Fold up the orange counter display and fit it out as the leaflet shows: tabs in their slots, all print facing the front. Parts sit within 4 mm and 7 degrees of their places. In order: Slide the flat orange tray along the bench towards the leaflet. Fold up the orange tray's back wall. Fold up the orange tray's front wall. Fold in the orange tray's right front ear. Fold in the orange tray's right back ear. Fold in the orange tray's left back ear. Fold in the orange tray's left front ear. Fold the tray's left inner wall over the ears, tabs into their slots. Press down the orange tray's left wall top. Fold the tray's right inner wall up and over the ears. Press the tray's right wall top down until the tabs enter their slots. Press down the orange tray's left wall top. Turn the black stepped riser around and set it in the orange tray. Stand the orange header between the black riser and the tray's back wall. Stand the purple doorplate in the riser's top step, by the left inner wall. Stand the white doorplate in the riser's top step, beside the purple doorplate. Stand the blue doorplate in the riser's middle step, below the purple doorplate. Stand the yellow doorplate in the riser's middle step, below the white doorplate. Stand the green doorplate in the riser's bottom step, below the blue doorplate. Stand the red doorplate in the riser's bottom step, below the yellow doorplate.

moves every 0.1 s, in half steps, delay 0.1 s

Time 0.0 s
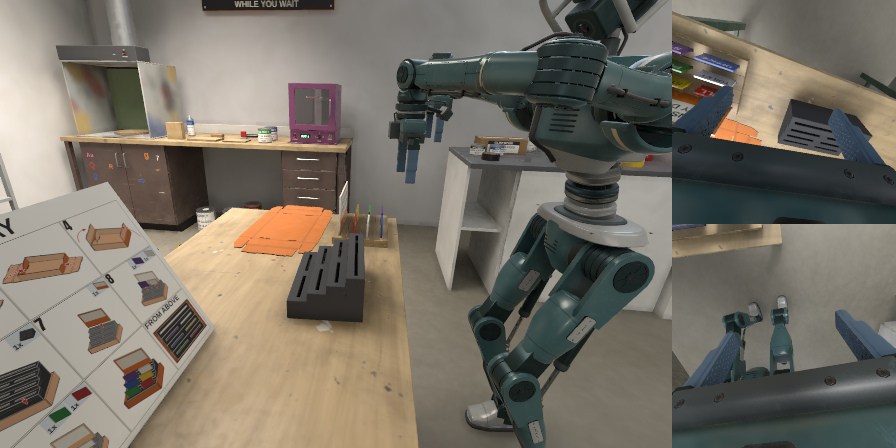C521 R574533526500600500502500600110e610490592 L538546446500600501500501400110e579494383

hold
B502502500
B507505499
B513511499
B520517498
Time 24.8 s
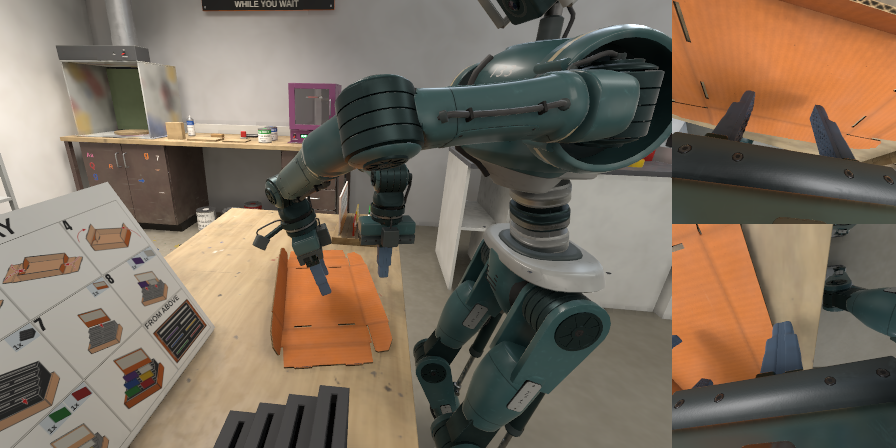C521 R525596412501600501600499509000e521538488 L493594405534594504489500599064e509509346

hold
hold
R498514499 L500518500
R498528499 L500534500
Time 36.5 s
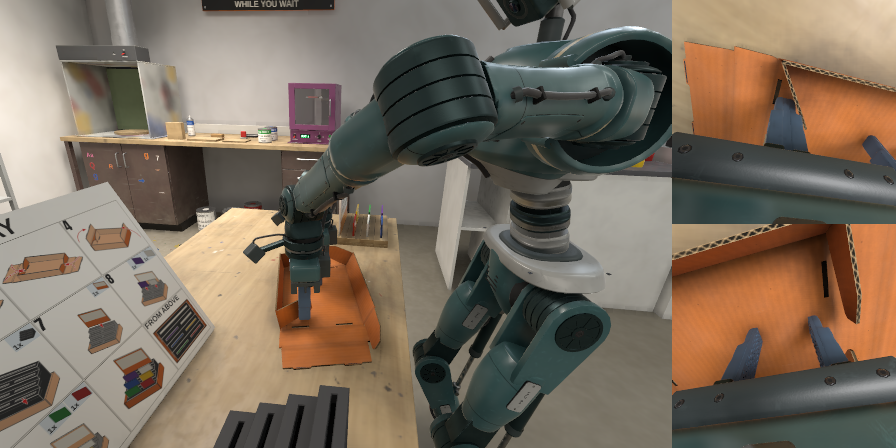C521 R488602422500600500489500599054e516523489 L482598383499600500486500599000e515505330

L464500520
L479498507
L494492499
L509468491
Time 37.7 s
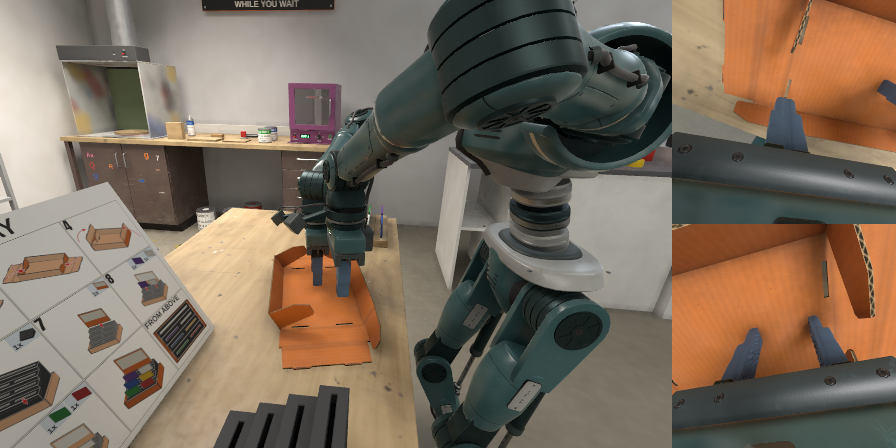C521 R488602422500600500489500599054e516523488 L507584377499600501486499599000e529496311

L592532476e543546456
Re502510496 L554558484e524558478
L514576494e500554500
L476556490
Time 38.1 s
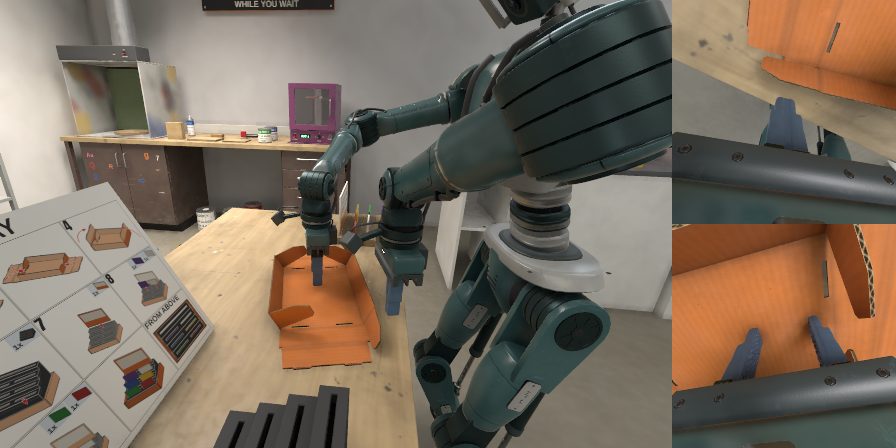C521 R488602422500600500489500599054e516523489 L523593372499600500486500599000e534507306

L452522485
L439502493
L437500507
L428502530
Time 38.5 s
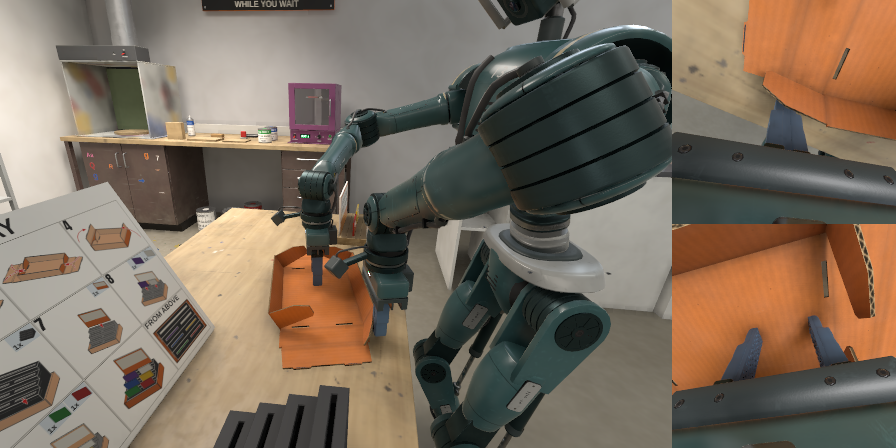C521 R488602422500600500489500599054e516523489 L514598370499600500486500599000e532508308

L425504546e447500554
L444502555e452502554
L470500557e460504550
L500502555e469506541
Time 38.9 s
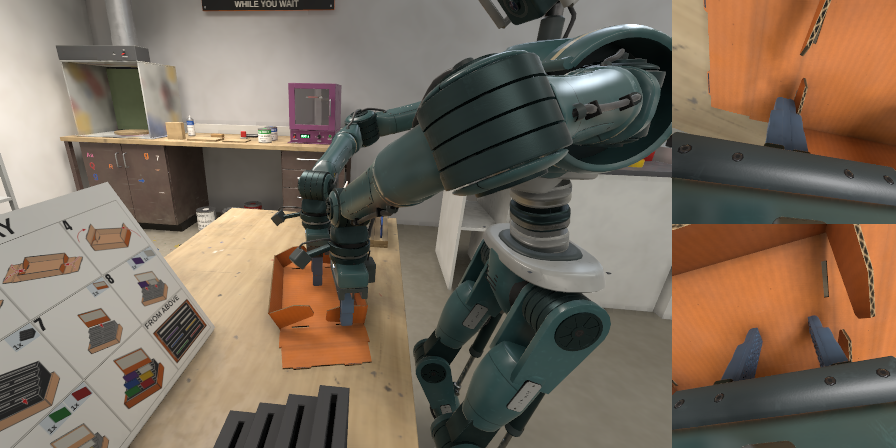C521 R488602422500600500489500599054e516522488 L501598382500600500486500599000e522508319

L517502553e475504534
L524500543
L525500527
L514498511
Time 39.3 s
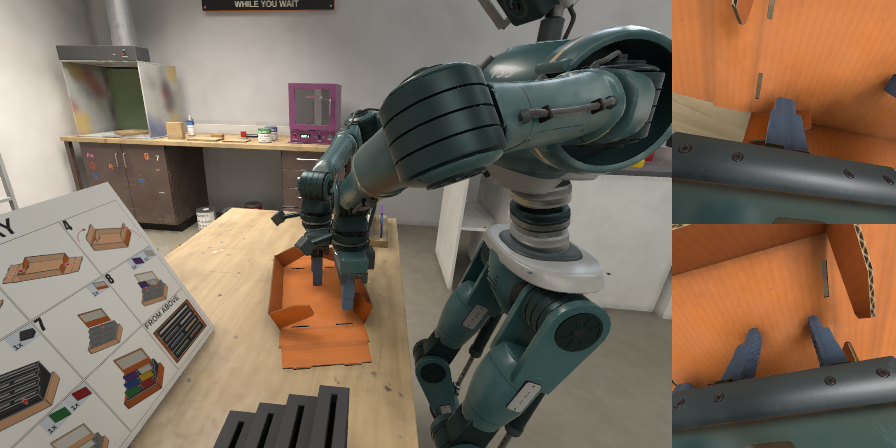C521 R488602422500600500489500599054e515523489 L505598390499600500486500599000e518509325

L502492501
L487470489
L477446478
L466434455
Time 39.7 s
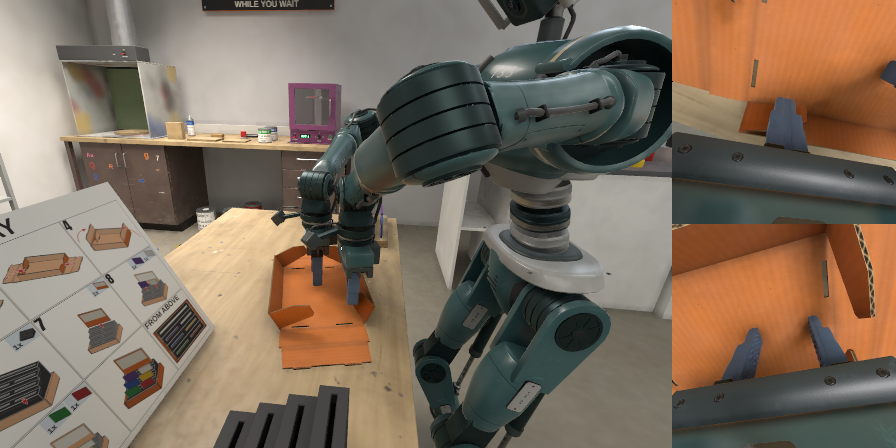C521 R488602422500600500489500599054e516523489 L505593390499600500486500599000e520506322

L457440428
L459468400
L466498381e567492430
L481528378e568504437
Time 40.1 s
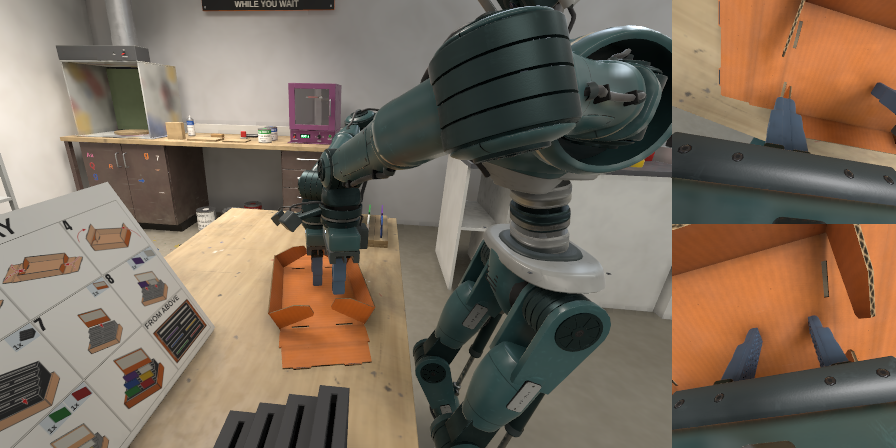C521 R488602422500600500489500599054e516523489 L498583373499600500486499599000e531501309

Re501502494 L491546389e559512451
L500560418e539518470
L503558448
L502538477
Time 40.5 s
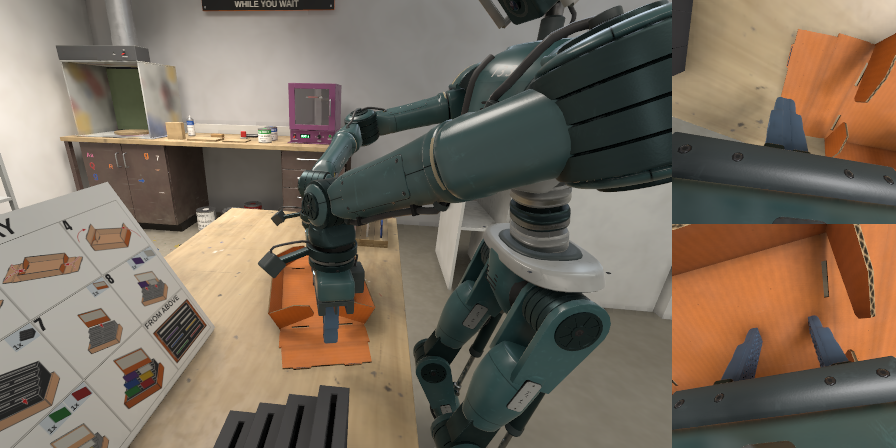C521 R488602422500600500489500599054e515522488 L497593352500600500486500599000e540504301

L499514493
hold
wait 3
L496502500
hold
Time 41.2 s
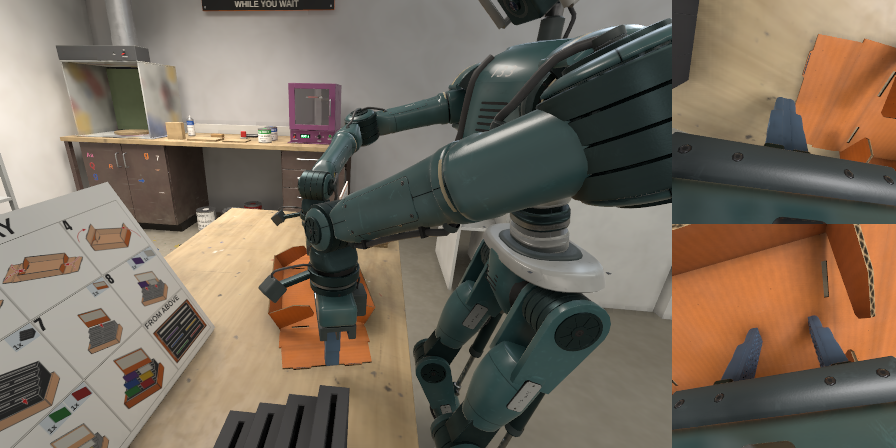C521 R488602422500600500489500599054e515522488 L497596351499600500486500599000e540505301

L496504500
hold
hold
R500522500 L495514497501502498500
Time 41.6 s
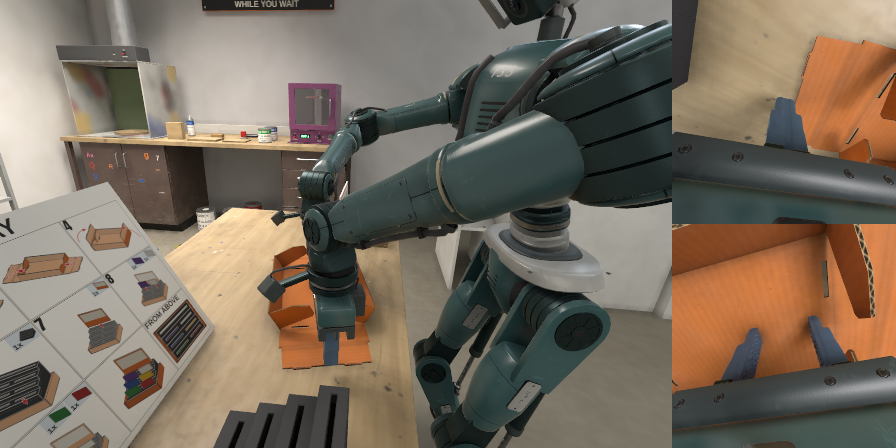C521 R488602422500600500489500599054e515522488 L497596351499600500486500599000e540505302

R500524500 L493528497
L494534499
L496530503
L497518507
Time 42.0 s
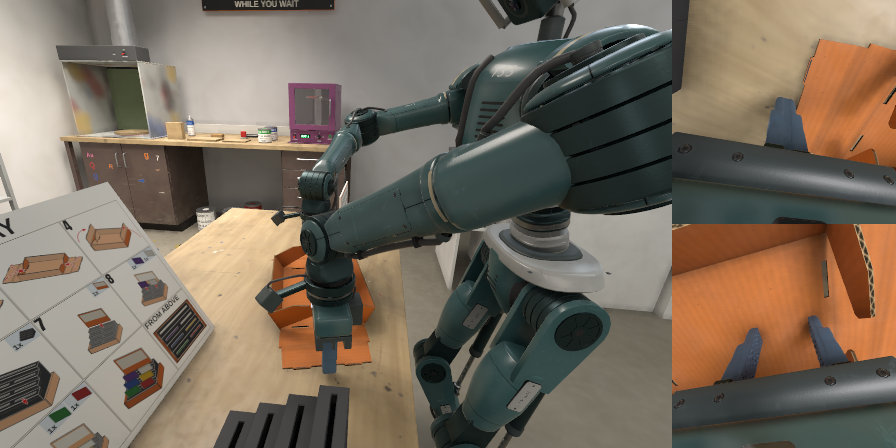C521 R488602422500600500489500599054e515522488 L496601351500600500487500599000e538507303

L497506510
L496504513
L495500515
L495490511
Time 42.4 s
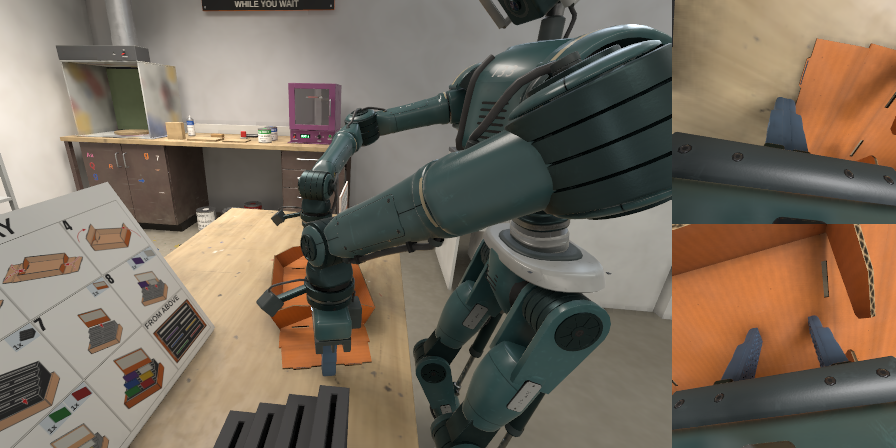C521 R488602422500600500489500599054e515522488 L496602352500600500487500599000e537508304

L495478511
L495470515
L494468522
R500524500 L493468528
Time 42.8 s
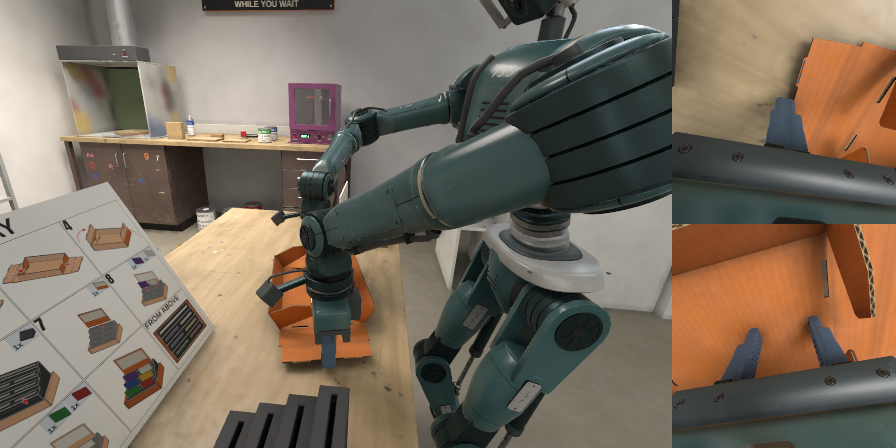C521 R488602422500600500489500599054e515522488 L496597353500600499487501599000e537506304

L492472530
L496484513
L497498492
L500514478
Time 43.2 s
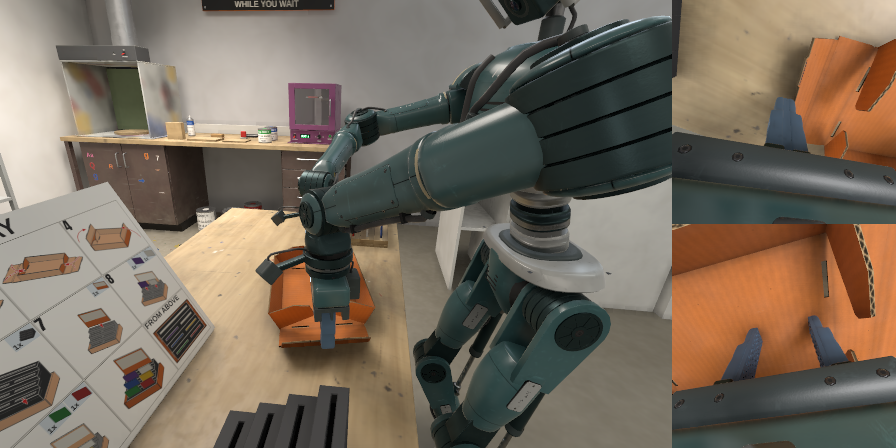C521 R488602422500600500489500599054e515522488 L495593355500600500487500599000e537505303

R500520500500506500508 L500526473
R500502500500530500500 L500532478e507504495
R500478500503560499540 L501534485e500506500
R499454502500582500540 L499526497e493506505
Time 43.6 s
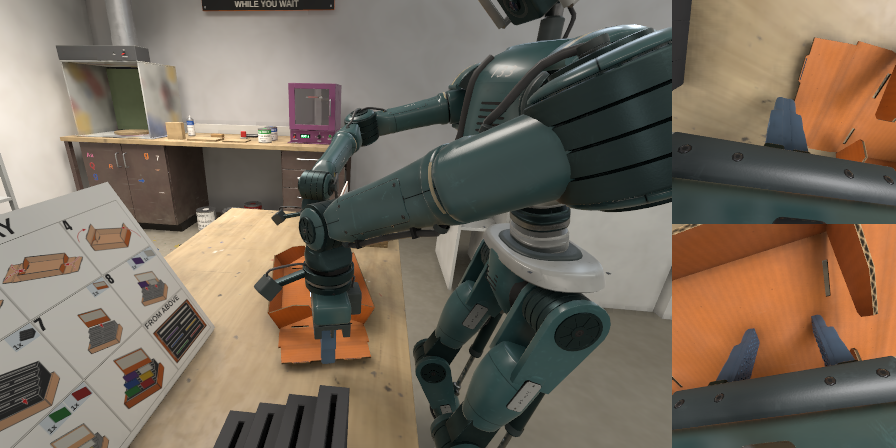C521 R488600422500600501510499600071e515522489 L495599351500600501487500599000e539506302

R498438504499590502533 L501520503
R499444515500592500500
R497456525500594500500 L500506500
R496470536500594500500
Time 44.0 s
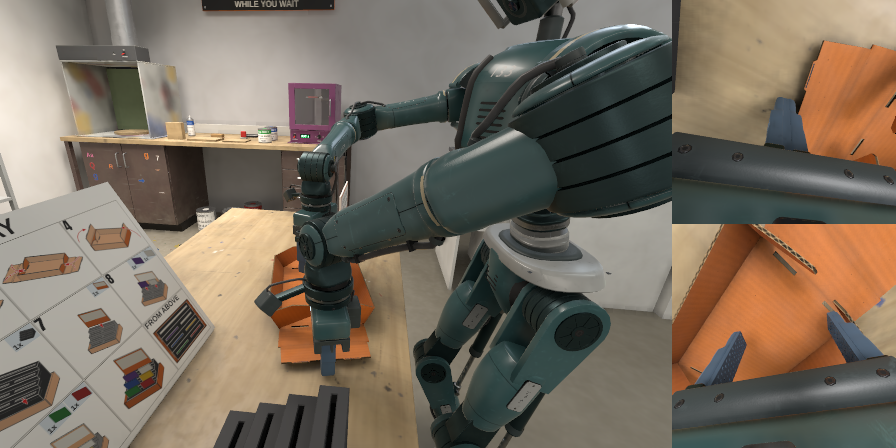C521 R488590424500600500562500578102e515517494 L496601351500600500487500599000e538507303

R495478542500592500500
R494490548500586500500
R495500547502574501500
R499516530503546499500
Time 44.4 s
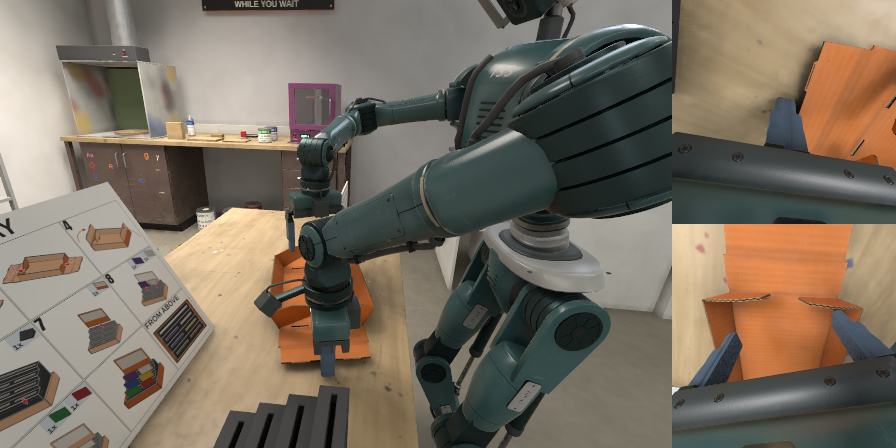C521 R486586433500600500597500525104e517516502 L495601351500600500487500599000e538507303

R499526511500518500488
R500528500
R500524500500500500476
R502524501501498498500
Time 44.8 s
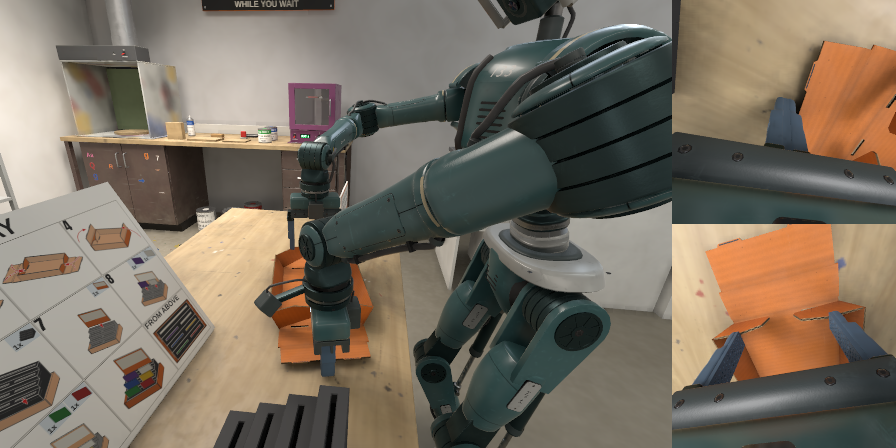C521 R486590435499600500599501511083e518518503 L496601351500600500487500599000e538507303

R500524500501498498481
R500524500
R500520500500500500494
R500518500
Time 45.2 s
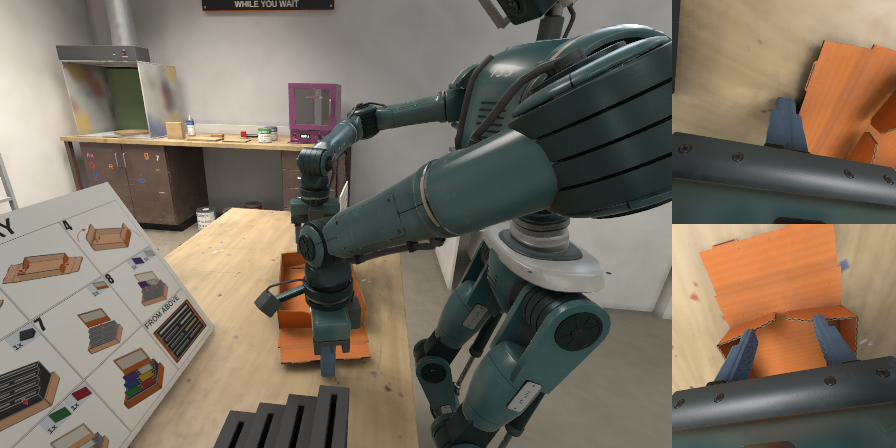C521 R486592436499600501599500511061e518519502 L496601351500600500487500599000e538507303

R500518500
R500518500499498497500
hold
hold
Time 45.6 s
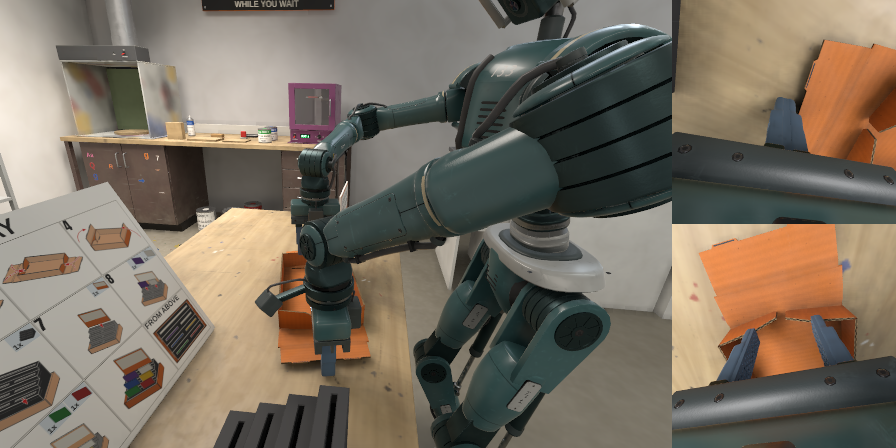C521 R486592436500600501599500511060e518520502 L496601351500600500487500599000e538507303

L496502509
L492500516500502500500
L491490518
L493480514
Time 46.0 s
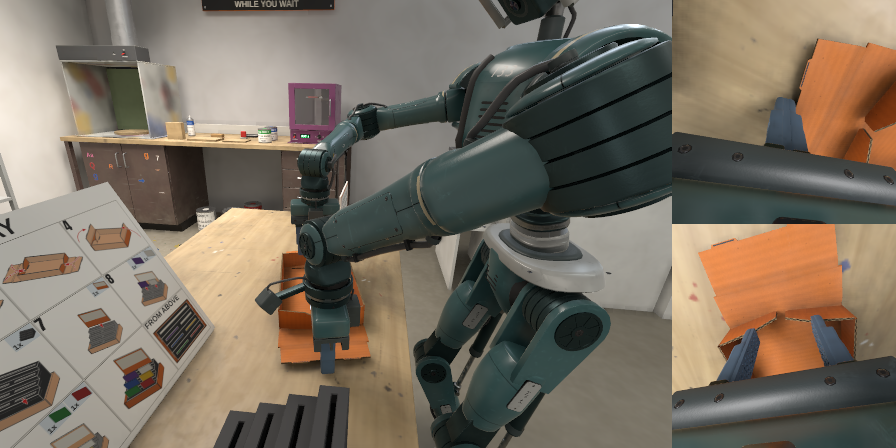C521 R486592436500600501599500511060e518520502 L495601353500600500488500599000e536507304

L493472519
L494470522
L495466524
L493466528
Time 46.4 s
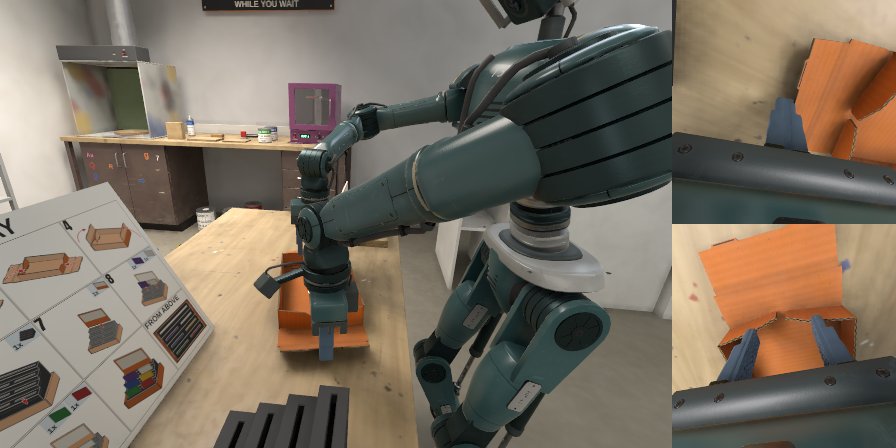C521 R486592436500600501599500511060e518520502 L495595355500600500488500599000e536505305

L493468532
L492470534
L493472537
L492474539502500501510
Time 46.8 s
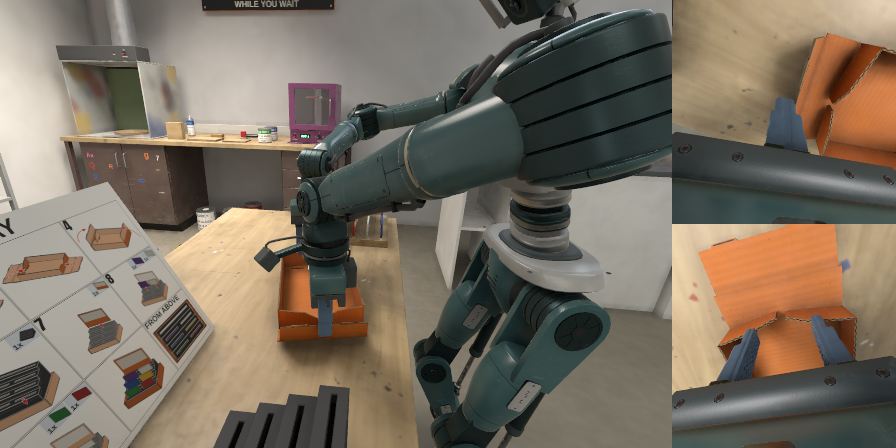C521 R486592436500600501599500511060e518520502 L494588361500600500488500599000e533503307

L492480539500500500507
L492484539500500500516e475484524
L492488534e479488521
L493492532502500501522
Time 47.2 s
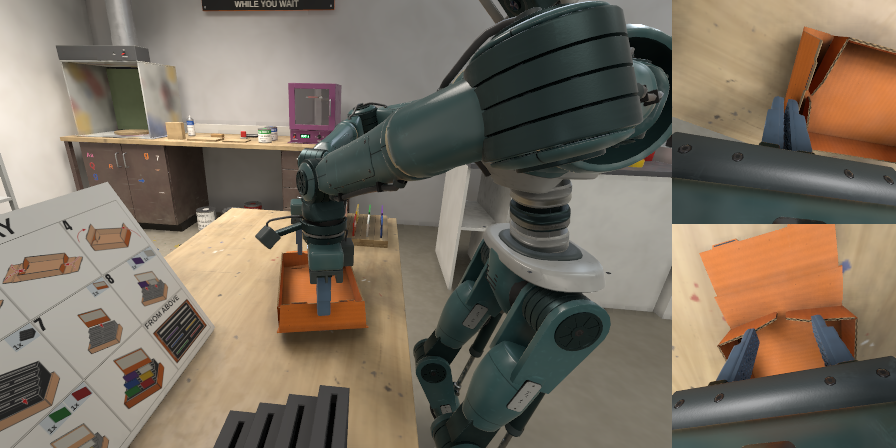C521 R486592436499600501599501511061e518519502 L493584369500600500488500599008e529500311

L494498530
L495500529500500500514
L495508524500500500500
L495514520500500500510
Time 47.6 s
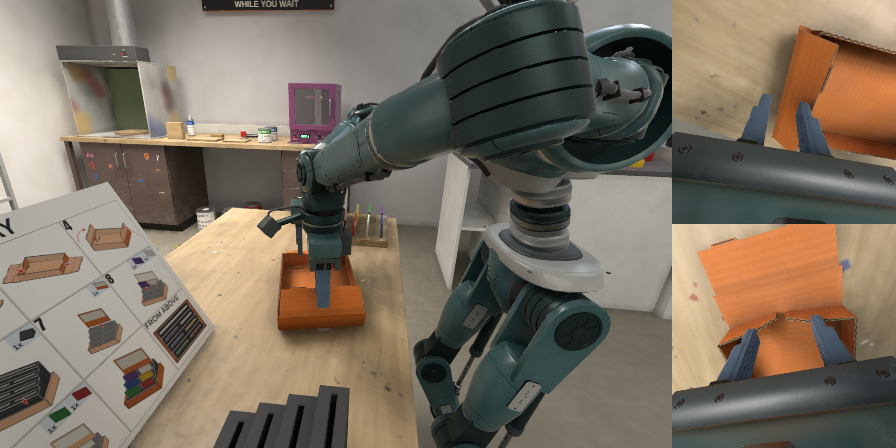C521 R486592436500600500599500511060e518520502 L492583375500600500488500599035e525501315

L496522513
L497528507
L496536503
L496540503500500500497
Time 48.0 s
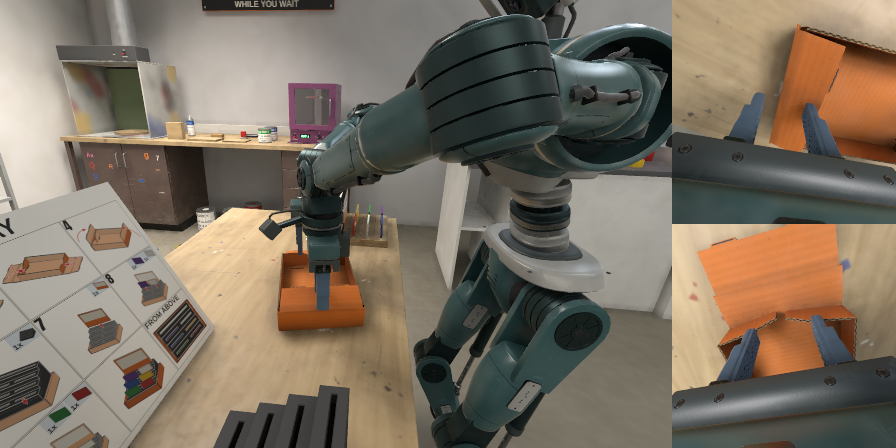C521 R486592436500600500599500511060e518520502 L492587378500600500488500599044e523503317

L495538515
L494532526500500500496
L497532521
L498530504499500497497
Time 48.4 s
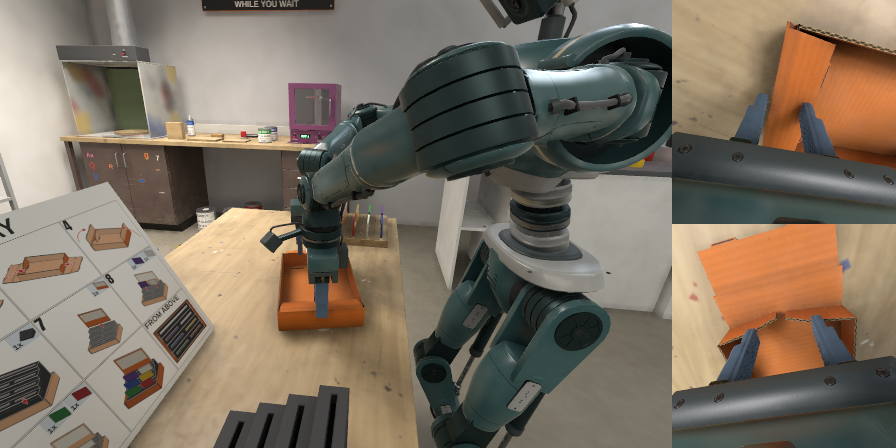C521 R486592436500600500599500511060e518520502 L491594381499600501488499599037e521507321

L501526494
L501526494500500500495
L499520493
L501514494501500498482
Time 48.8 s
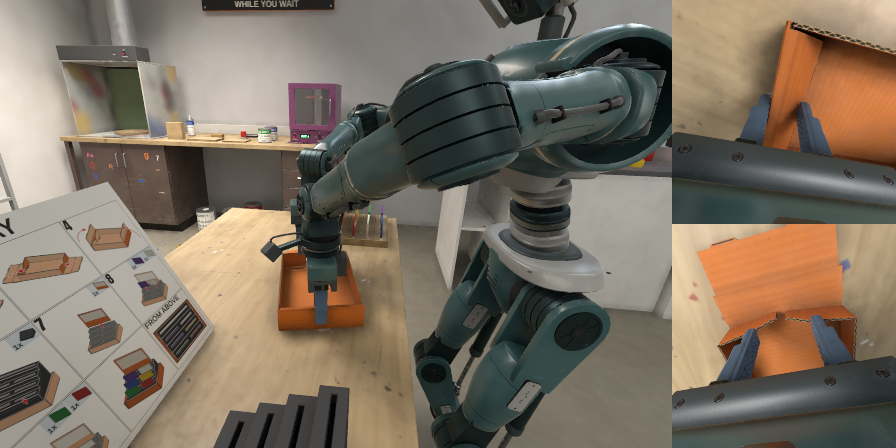C521 R486592436500600500599500511060e518520502 L491598381499600501488499599030e521509321

L500508491504500500500
L500504496511500501490
L500506496515500501491
L499506497513500500492e517502479
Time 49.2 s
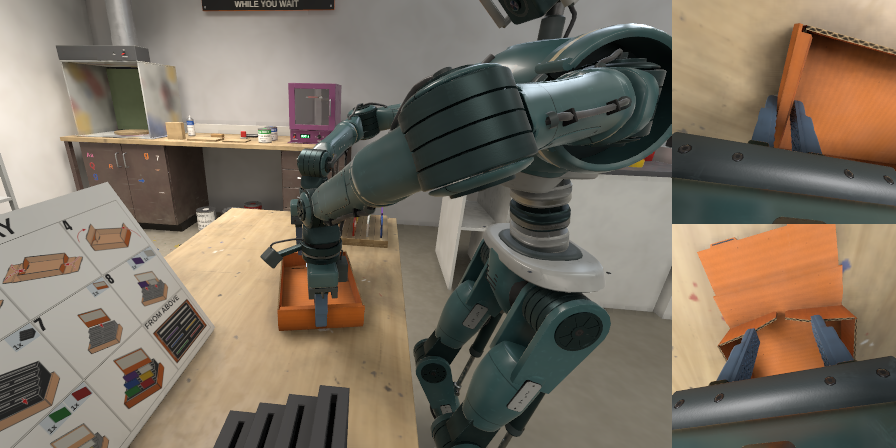C521 R486593436500600501599500511060e518520502 L491598379499600506488494599015e524509317

L499504497509500500493
L500506500503500499494
L499506497492500498494
L499504497483500498494
